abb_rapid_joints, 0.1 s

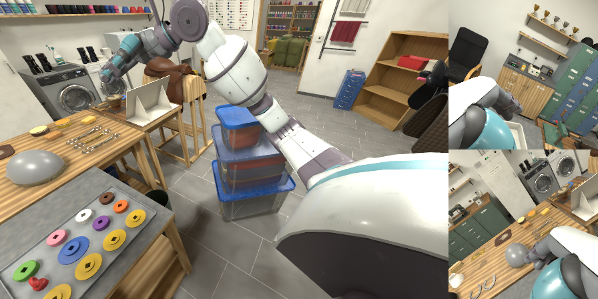R joints 69 48 -18 118 76 -80 89, 665 -164 565, 7 88 -48, 95 -20 -22, 119, tips 21 -14 152, 30 130 154, 6 130 155. L joints 15 137 13 135 -103 103 14, 499 494 618, 70 49 -52, 58 -82 0, 119, tips 21 13 152, 30 -130 154, 6 -130 154. Torso joints 529. Base. Head -45 40. Camera 139 -58 694, 54 -54 -64, -71 -71 0
T_ROB_R: MoveAbsJ [69.0,47.6,-17.6,117.9,76.4,-79.7,89.1], vmax, fine, tool0;
T_ROB_R: g_MoveTo 119.0;
T_ROB_R: Set_thumb [21.3,-13.6,151.9];
T_ROB_R: Set_index [29.9,129.6,153.6];
T_ROB_R: Set_middle [5.7,130.2,154.5];
T_ROB_L: MoveAbsJ [15.2,136.5,13.2,134.9,-102.8,102.9,13.7], vmax, fine, tool0;
T_ROB_L: g_MoveTo 119.0;
T_ROB_L: Set_thumb [21.4,13.5,151.9];
T_ROB_L: Set_index [29.9,-129.6,153.6];
T_ROB_L: Set_middle [5.8,-130.1,154.5];
Set_torso [528.5];
Set_base [0.0,0.0,0.0];
Set_head [-44.9,40.0];

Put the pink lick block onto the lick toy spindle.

T_ROB_R: MoveAbsJ [68.9,47.8,-17.3,118.0,76.6,-79.6,89.0], vmax, fine, tool0;
T_ROB_R: Set_thumb [21.2,-13.5,151.9];
T_ROB_L: MoveAbsJ [15.3,136.7,13.4,135.0,-102.6,103.1,13.8], vmax, fine, tool0;
Set_base [-4.0,-12.9,1.8];
Set_head [-44.8,40.0];
